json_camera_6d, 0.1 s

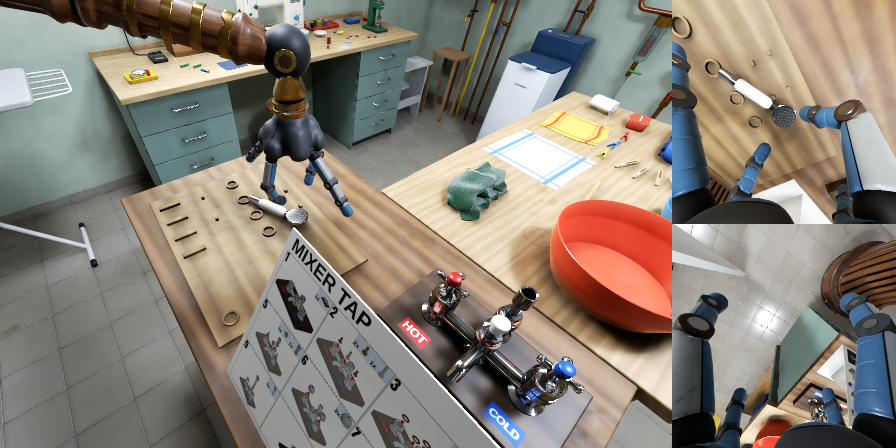R 287 443 -73, -4 70 71, -41 -66 63, 195, tips 0 -110 179, 109 0 179, 0 109 179, -109 0 179. L -92 -81 715, -4 70 72, 61 -55 57, 67, tips 0 43 179, 146 0 158, 0 -43 179, -146 0 158. Base. Camera 569, 4 -70 -71
{"right": {"position": [0.287, 0.443, -0.073], "rotation": [-0.909, 0.269, -0.318, -0.414, -0.661, 0.626], "gripper": 0.195, "thumb": [0.000, -0.110, 0.179], "index": [0.109, 0.000, 0.179], "middle": [0.000, 0.109, 0.179], "ring": [-0.109, 0.000, 0.179]}, "left": {"position": [-0.092, -0.081, 0.715], "rotation": [-0.789, -0.460, 0.408, 0.613, -0.549, 0.568], "gripper": 0.067, "thumb": [0.000, 0.043, 0.179], "index": [0.146, 0.000, 0.158], "middle": [0.000, -0.043, 0.179], "ring": [-0.146, 0.000, 0.158]}, "base": [0.000, 0.000, 0.000]}

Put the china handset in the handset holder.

{"right": {"position": [0.287, 0.443, -0.073], "rotation": [-0.909, 0.269, -0.318, -0.414, -0.662, 0.625], "gripper": 0.195, "thumb": [0.000, -0.110, 0.179], "index": [0.109, 0.000, 0.179], "middle": [0.000, 0.109, 0.179], "ring": [-0.109, 0.000, 0.179]}, "left": {"position": [-0.092, -0.057, 0.728], "rotation": [-0.858, -0.390, 0.335, 0.513, -0.600, 0.614], "gripper": 0.068, "thumb": [0.000, 0.044, 0.179], "index": [0.146, 0.000, 0.158], "middle": [0.000, -0.044, 0.179], "ring": [-0.146, 0.000, 0.158]}, "base": [0.000, 0.000, 0.000]}
